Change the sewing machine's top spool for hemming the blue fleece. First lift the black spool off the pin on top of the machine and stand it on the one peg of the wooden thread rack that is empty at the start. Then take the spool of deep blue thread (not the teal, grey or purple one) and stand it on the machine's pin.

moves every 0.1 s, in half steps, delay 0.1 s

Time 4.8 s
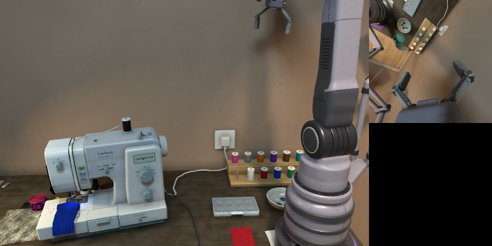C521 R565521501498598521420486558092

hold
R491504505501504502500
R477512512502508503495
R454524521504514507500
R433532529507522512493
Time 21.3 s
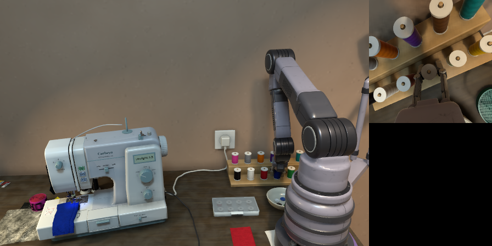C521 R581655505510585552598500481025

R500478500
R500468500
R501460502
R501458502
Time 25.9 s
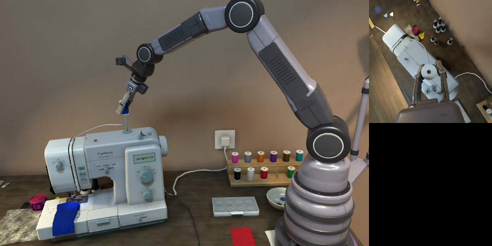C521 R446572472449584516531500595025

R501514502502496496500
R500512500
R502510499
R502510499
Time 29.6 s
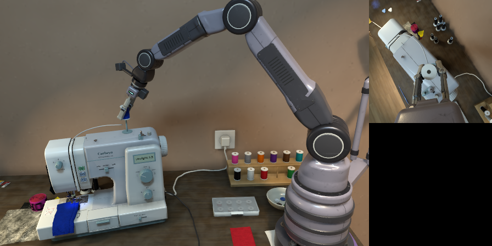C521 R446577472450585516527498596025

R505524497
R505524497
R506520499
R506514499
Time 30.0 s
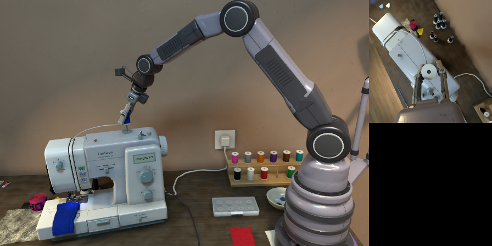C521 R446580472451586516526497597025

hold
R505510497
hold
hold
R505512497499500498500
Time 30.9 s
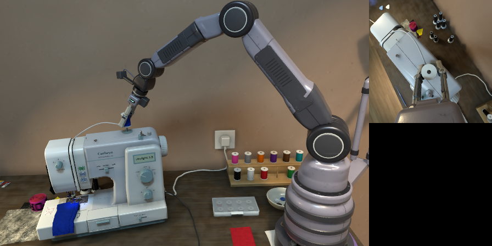C521 R446583472449585516528498596025

R504530495
hold
hold
hold
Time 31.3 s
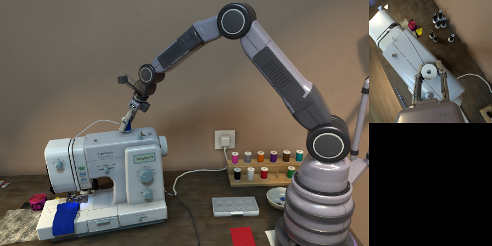C521 R446587472449585516529499596025

R504510495499500498500
hold
hold
R502508496498500497521
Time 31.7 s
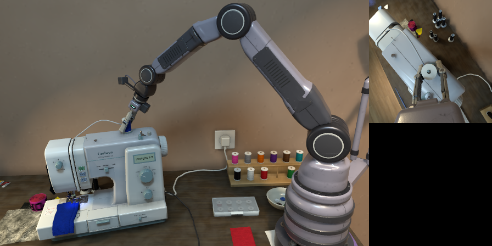C521 R446587472449584516529499596025

hold
hold
hold
hold
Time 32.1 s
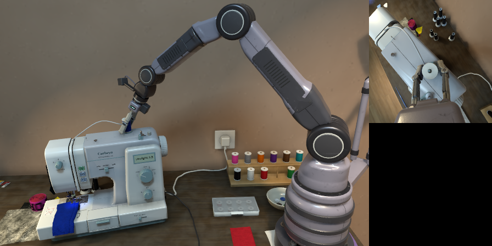C521 R446588472450585516529500596036

hold
R503496501
R508484498
R516470495500502500508
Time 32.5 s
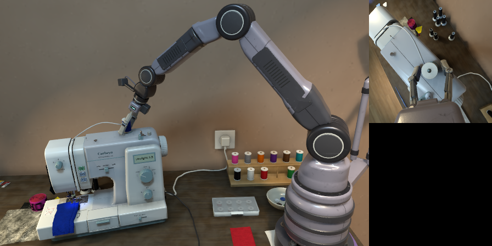C521 R447588472450585516529499596046

R525448492500504500500
R535430488498504501514
R537424487498504501500
R535428488500506500511
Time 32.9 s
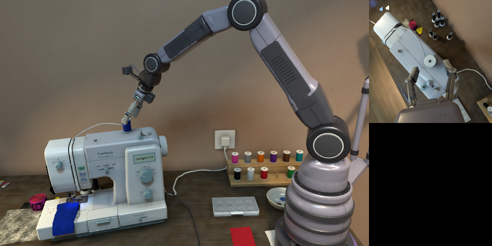C521 R452577470450585516531500595059

R527444491
R516464495500502500500
R506482499500502500500
hold
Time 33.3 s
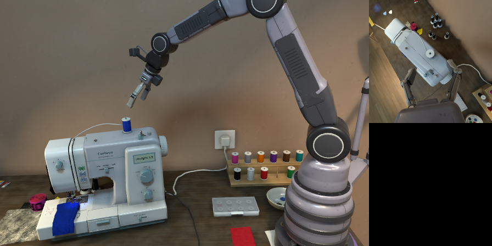C521 R458565468450585518534500594070

hold
hold
R500500500
hold
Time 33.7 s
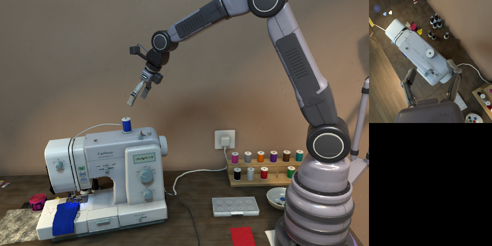C521 R458564468451585518534500594070

hold
hold
hold
hold
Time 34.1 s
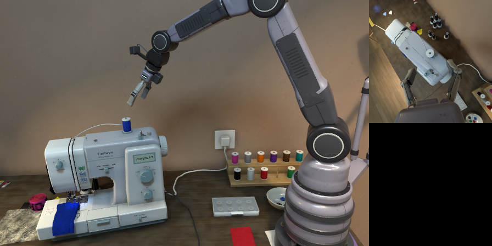C521 R458564468451585518534500594070

hold
hold
hold
hold
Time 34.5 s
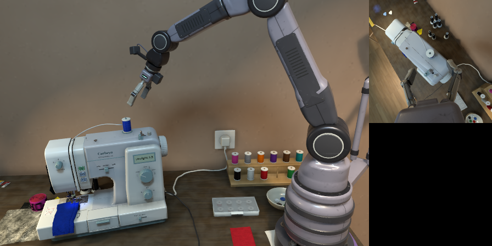C521 R458564468451585518534500594070

done
